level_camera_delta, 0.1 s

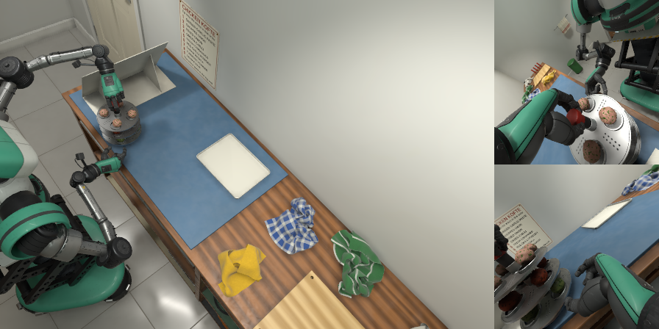R -409 1297 812, 0 33 94, 100 1 0, 29, tips 15 16 124, 15 77 126, 6 43 74, -10 40 66, -22 39 60. L -415 1150 940, 8 100 -5, -33 7 94, 16, tips 16 -36 123, 24 -67 125, 5 -67 125, -10 -43 56, -22 -42 51. Base. Camera 1354, 11 85 51, 99 -13 0

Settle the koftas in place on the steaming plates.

R499499498500500500500t500500500i500500500m500500500r500500500l500500499 L498494498500500500485t503469485i497517495m500516492r500500500l501501501 B500500500
